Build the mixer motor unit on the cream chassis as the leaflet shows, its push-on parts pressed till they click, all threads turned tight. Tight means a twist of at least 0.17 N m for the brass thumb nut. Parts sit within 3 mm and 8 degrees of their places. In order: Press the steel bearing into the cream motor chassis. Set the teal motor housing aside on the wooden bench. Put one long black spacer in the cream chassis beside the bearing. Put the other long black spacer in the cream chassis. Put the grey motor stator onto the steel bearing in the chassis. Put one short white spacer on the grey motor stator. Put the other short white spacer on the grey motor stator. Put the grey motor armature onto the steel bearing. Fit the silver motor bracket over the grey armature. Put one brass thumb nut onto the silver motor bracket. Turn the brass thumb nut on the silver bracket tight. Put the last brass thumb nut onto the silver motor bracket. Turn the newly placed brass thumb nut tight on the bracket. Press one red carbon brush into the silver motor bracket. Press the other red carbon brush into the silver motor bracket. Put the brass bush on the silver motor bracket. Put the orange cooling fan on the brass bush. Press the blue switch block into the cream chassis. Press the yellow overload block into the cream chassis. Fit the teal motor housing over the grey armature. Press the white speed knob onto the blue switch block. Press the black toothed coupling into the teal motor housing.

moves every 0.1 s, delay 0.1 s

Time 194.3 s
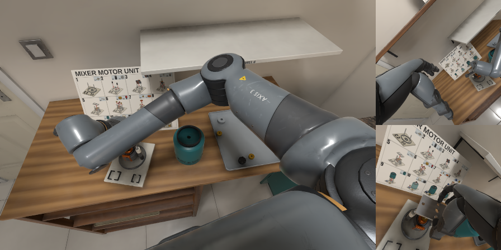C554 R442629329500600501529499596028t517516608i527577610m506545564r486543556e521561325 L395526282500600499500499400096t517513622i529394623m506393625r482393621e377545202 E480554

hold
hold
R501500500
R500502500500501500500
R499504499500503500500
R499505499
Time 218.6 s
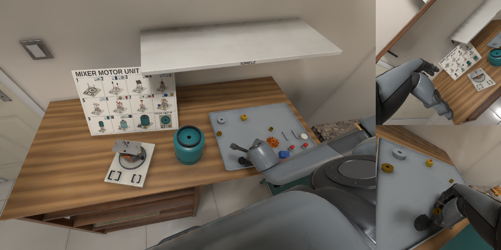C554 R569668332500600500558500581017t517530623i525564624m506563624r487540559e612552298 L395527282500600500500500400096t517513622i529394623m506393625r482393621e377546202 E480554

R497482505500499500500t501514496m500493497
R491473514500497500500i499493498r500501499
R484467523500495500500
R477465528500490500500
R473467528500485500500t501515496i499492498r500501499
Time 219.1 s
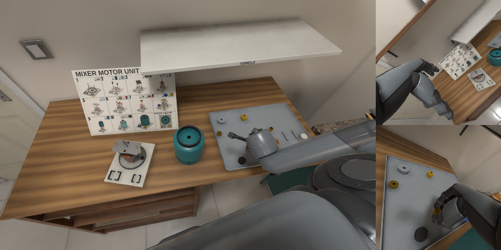C554 R564655340499600500553500585016t517531623i525564624m506563624r487542557e613546296 L395527282500600500500500400096t517513622i529394623m506393625r482393621e377546203 E480554

R471471524500482500500t501515495m500492497
R472475520500481500500t501516495
R473480516500481500500
R474483514500481500500e497494504
R475485512500481501500e496494504
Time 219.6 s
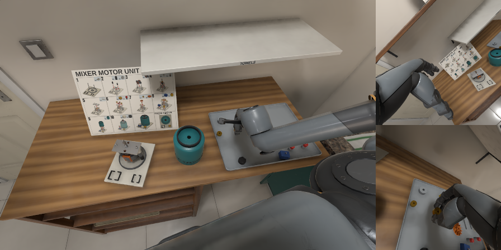C554 R549642351500600499522501598016t517531623i525564625m506563624r486543556e612541296 L395527282500600500500500400096t517513622i529394623m506393625r482393621e377546202 E480554

R475487511500481501500
R476488509500481500500
R476488507501481500500
R476488506501481501500
R476488504500481501500
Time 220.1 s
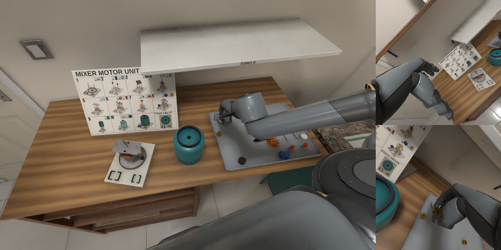C554 R536635355500600500486500599016t517531623i525564625m506563624r486543556e610539299 L395527282500600499500499400096t517513622i529394623m506393625r482393621e377546202 E480554

R476488502500482500500
R476489501500482500500
R476489500500481500500
R476489498500481500500
R476489495500481501500
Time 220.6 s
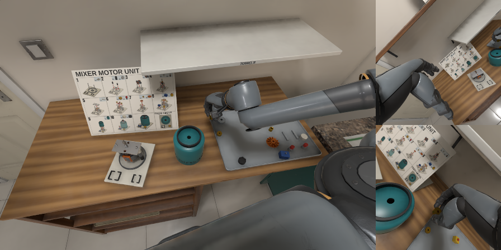C554 R523629356500600500453500588016t517531623i525564625m506563624r486543556e608538301 L395527282500600500500500400096t517513622i529394623m506393625r482393621e377546202 E480554

R476489493500481501500
R476489492500481500500e493492508
R476489491500481500500
R476489489500481500500
R476490486499481500500
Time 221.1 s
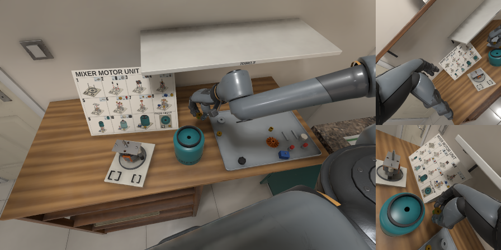C554 R510623352500600500425500566016t517531623i525564625m506563624r486543556e605536305 L396527282500600500500500400096t517513622i529394623m506393625r482393621e377546202 E480554

R476490485500481500500
R478491486500482500500
R487494490500489500500
hold
hold
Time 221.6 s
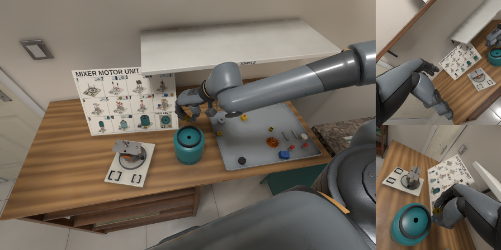C554 R500619345500600500410500543016t517531623i525564625m506563624r486543556e600533310 L396527282500600499500499400096t517513622i529394623m506393625r482393621e377546202 E480554

hold
R500500500
R498499499500499500500
R489496494500492500500
R479493488500484500500
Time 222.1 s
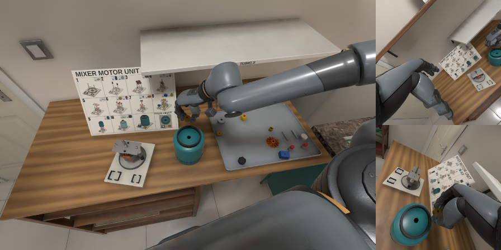C554 R500619345500600500409500542016t517531623i525564625m506563624r486543556e600533310 L395527282500600500500500400096t517513622i529394623m506393625r482393621e377546202 E480554

R474492486500481500500
R473492487500481500500e477487515
R473492488500481500500
R472493490500481500500
R472494491500481500500
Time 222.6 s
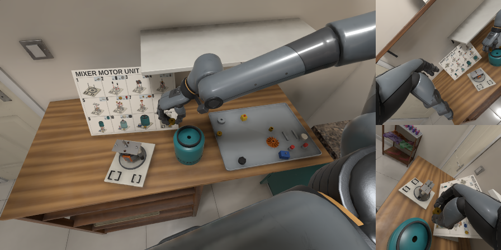C554 R486615338500600500400500508016t517531623i525564625m506563624r486543556e590527317 L395527282500600499500499400096t517513622i529394623m506393625r482393621e377546202 E480554

R471494493500481500500
R470495494500481500500
R469496494500481500500
R469497496500481500500
R468497498500481500500
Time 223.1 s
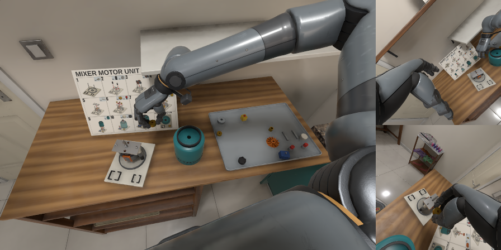C554 R470612334500600500404500473016t517531623i525564625m506563624r486543556e574529325 L396527282500600500500500400096t517513622i529394623m506393625r482393621e377546202 E480554

R467498499500481500500e464514512
R466499500500481500500
R465500501500481500500
R465503501500481500500
R466506501500481501500
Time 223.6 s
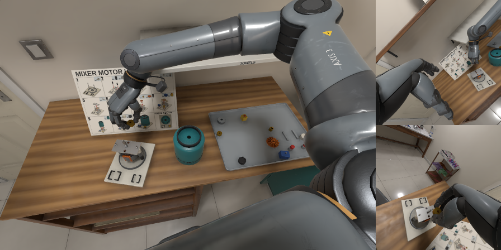C554 R451612334500600500420500441016t517531623i525564625m506563624r486543556e554538331 L396527282500600500500500400096t517513622i529394623m506393625r482393621e377546202 E480554

R466511500500481501500e451521498
R467521499501482500500e448521492
R468530498501483500500e446526487
R476539496501487500500e457529485
R484542495501491501500e468527485
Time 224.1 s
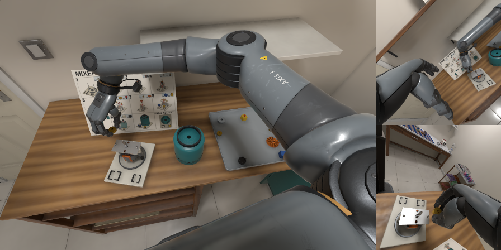C554 R434623333500600500444500417016t517531623i525564625m506563624r486543556e528551328 L396527282500600499500499400096t517513622i529394623m506393625r482393621e377546202 E480554

R493535496501495500500e479520489
R499523497
R501511499
hold
hold
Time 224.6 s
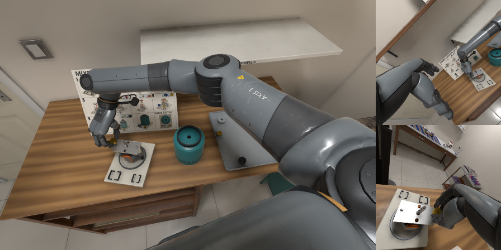C554 R431636331500600500449500414016t517531623i525564625m506563624r486543556e517560323 L395526282500600499500499400096t517513622i529394623m506393625r482393621e377546202 E480554

Rt502515495m500491496
hold
hold
hold
hold
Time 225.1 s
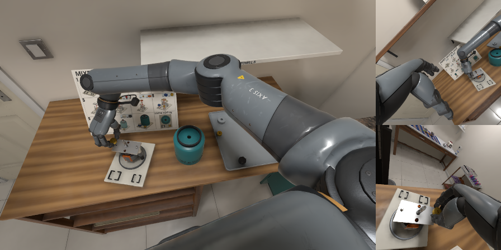C554 R431636331500600500449501414016t517531623i525564625m506563624r486543556e518560323 L395526282500600499500499400096t517513622i529394623m506393625r482393621e377546202 E480554

R501502500
R501504500499499500500
R501506500
R500506500
R500506500
R500505500
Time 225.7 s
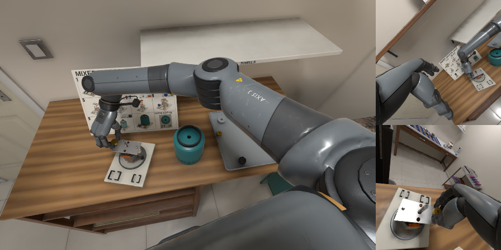C554 R431638331500600499450500414016t517531623i525564625m506563624r486543556e517561322 L395526282500600499500499400096t517513622i529394623m506393625r482393621e377546202 E480554

R500505500
R500505500
R500505500
R500503500
R500500500
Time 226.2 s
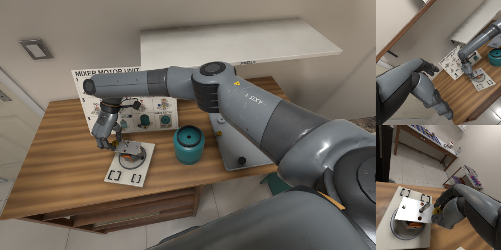C554 R431641331500600500450500413016t517530623i525563625m506563624r486543556e516563322 L395526282500600500500500400096t517513622i529394623m506393625r482393621e377546203 E480554

hold
hold
hold
hold
hold
R500501501500516500500
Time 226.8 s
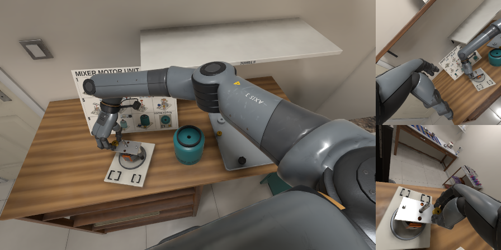C554 R431640331500600500450500413016t517530623i525563625m506563624r486543556e516563322 L395526282500600500500500400096t517513622i529394623m506393625r482393621e377546203 E480554

R500501501500532500500t500511497i500494498m500494498
R501500500500538501500t500504499i500498499m500498499e534481518
R501501500500535501500t500499500i500501500m500501500
R501501500500522500500t500499500i500501500m500501500
Rt500498500i500502500m500501500
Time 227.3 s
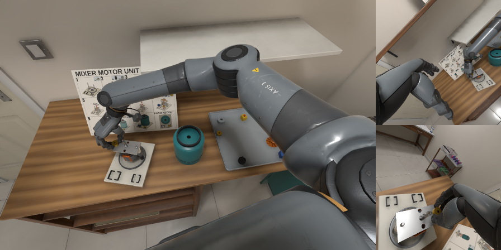C554 R431640331500600500415500447018t517529623i525564624m506564624r486543556e528556328 L395526282500600500500500400096t517513622i529394623m506393625r482393621e376546203 E480554

Rt500498500i500502500m500502500
Rt500494500i501507500m500506500r500499502
R500499500t500493500i501507500m500508500r500499505
R499499500500500501500m500506500r500497506
Rr500498507
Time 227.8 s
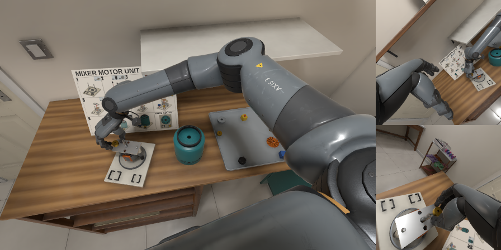C554 R431641331500600500412500453030t517524623i526571625m506570624r487542558e530554329 L395526282500600499500499400096t517513622i529394623m506393625r482393621e377546202 E480554

Rr500499505
Rr500500504
hold
hold
hold
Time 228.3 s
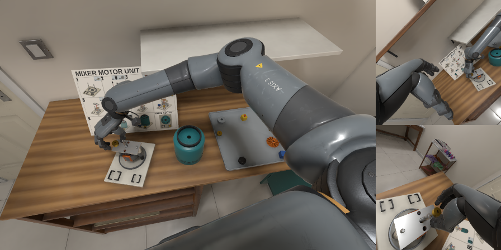C554 R431641331499600500412499453035t517521623i526573625m506573624r487540566e530555329 L396526282500600500500500400096t517513622i529394623m506393625r482393621e377546202 E480554

hold
R500501499
hold
R500502500
hold
R500501500
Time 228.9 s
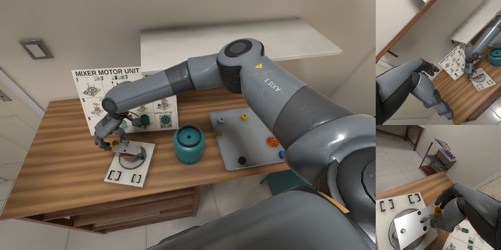C554 R431641331499600500412499453036t517521623i526573625m506573624r487540566e530555329 L395526282500600500500500400096t517513622i529394623m506393625r482393621e377546202 E480554

hold
R500501500
R500501500
R501501500
R501502500
hold
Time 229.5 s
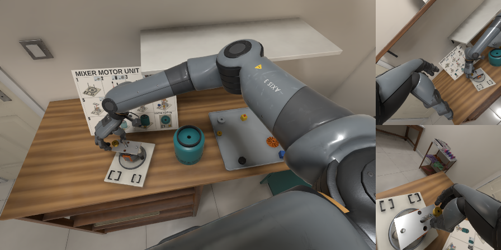C554 R431642331499600500412499453035t517521623i526573625m506573624r487540566e530555329 L395526282500600500500500400096t517513622i529394623m506393625r482393621e377546203 E480554

R500499500t500500501
hold
hold
hold
hold
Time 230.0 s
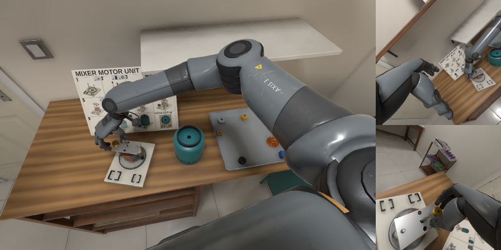C554 R431641331499600500412499453035t517521624i526573625m506573624r487540566e530555329 L395526282500600500500500400096t517513622i529394623m506393625r482393621e377546202 E480554

hold
R500499499
R500497498500497500500
R500497499500481499500
R500499500501463499500t500504499i500498500m500498500
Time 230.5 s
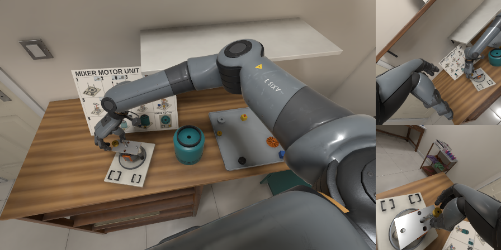C554 R431641331500600500414500449035t517521624i526573625m506573624r487540566e530555329 L395526282500600500500500400096t517513622i529394623m506393625r482393621e377546202 E480554

R499500501500455500500t500506499i499492500m500493500
R498499501500455500500i500496500m500491500
R499499499499465500500t500504500i500495500m500496500e455512471
R501500498500482500500t500503500i500496500m500496500
R502500499t500503500
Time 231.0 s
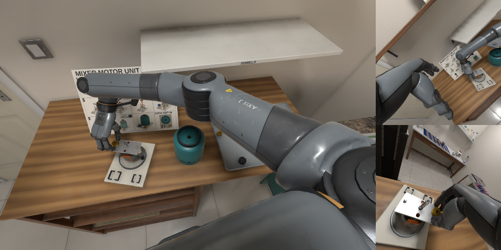C554 R431640331499600499467499405023t517526623i525567625m506565624r487540566e511566317 L396526282500600499500499400096t517513622i529394623m506393625r482393621e377545202 E480554

Rt500503500i500499500m500499500
Rt501508498i500498499m500497499r500500498
Rt502514496i500496498m500495498r500500497
R499501499500509499500t502514496i500495498m500494498
R499500499500525499500t501515496i499493498m500492497r500500497e535506519
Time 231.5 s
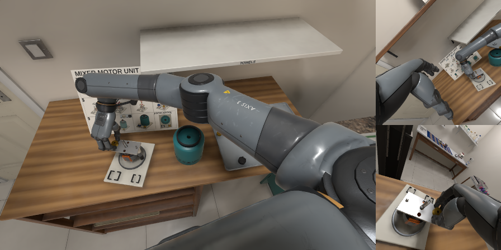C554 R431640331500600500468500405017t517529623i525564624m506563624r487540564e509566316 L395526282500600499500499400096t517513622i529394623m506393625r482393621e377545202 E480554

R500500499500536500500t501513497m500494498
R500500499500541501500t500506499i500497500m500498500r500500499
R500500499500544501500t501500500i500501500m500501500r500500502e543489518
R500500499499534501500t501499500i500502500m500502500r500500502
R500500499499516501500t501498500i500502500m500502500
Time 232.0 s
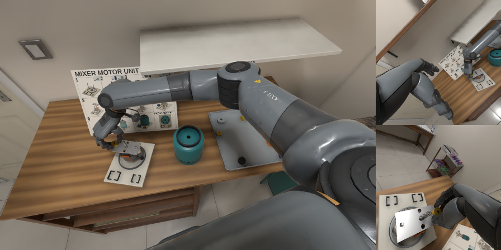C554 R430640331500600500415500447019t516529623i525564624m506563624r487540563e530566327 L395526282500600500500500400096t517513622i529394623m506393625r482393621e376546202 E480554

Rt500498500i500503500m500502500
Rt500497500i500504500m500504500
R500501501501487500500t500494500i501505500m500507500r500500501
R500500501501468500500t500497500i500502500m500504500r500500503
R499500500500458500500t500505500i500497500m500496500
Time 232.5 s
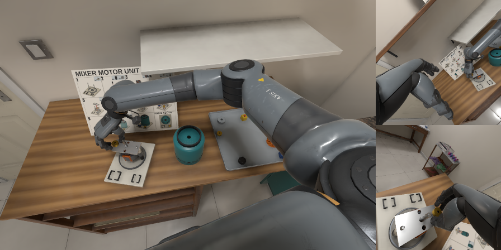C554 R431641331500600501418500442029t517523623i526569624m506569624r487540564e532565327 L395526282500600499500500400096t517513622i529394623m506393625r482393621e376546202 E480554

R499499500499457499500t500506500i500497500m500496500
R499499500500460499500m500496500
R500499499500473500500t500503500i500497500m500497500
R501499498t500499500
Ri500497501
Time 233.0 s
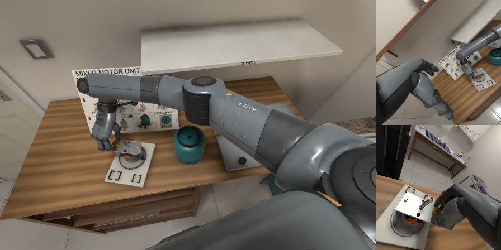C554 R431641331499600500468499405021t517527624i525566624m506565624r487540567e511568317 L396527282500600499500499400096t517513622i529394623m506393625r482393621e377546202 E480554

R501499500500502499500t501505499i500501500r500500499
R500500501500516499500t501511498i500499500m500498499r500500497e521499513
R499501501501532500500t502517496i500496498m500495498
R501501499500541500500e554496526
R501500498500544501500t501506498i500500499m500501499r500500501
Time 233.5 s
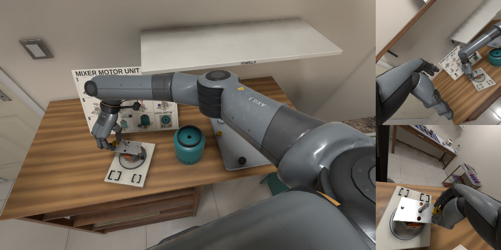C554 R431641331501600501441501419017t517530623i525565624m506562623r487540564e519568321 L396527282500600500500500400096t517513622i529394623m506393625r482393621e377546202 E480554

R501500498499540501500t500496500i501505501m500508501r500500502
R500499497499523501500t500490501i501507501m500510501r500500503
Rt501489501i501507501m500509501
R498500499500501500500i500504500m500505500r500500501
R499501501500495500500t500497500m500501500
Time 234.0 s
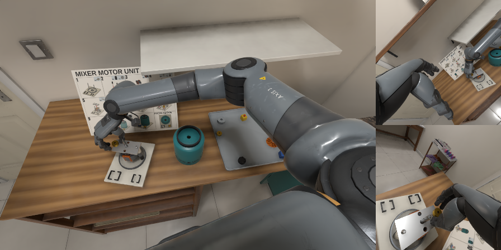C554 R431640331500600500412500453034t517522624i526572625m506573625r487540567e534564328 L395527282500600500500500400096t517513622i529394623m506393625r482393621e377546203 E480554

R501501502500477500500
R501500501500460500500t500507500i500495500m500496500
R499499500500454500500m500495500e450505479
R498498500500455500500i500495500m500495500
R498498499500468500500t500505500i499494500m500495500
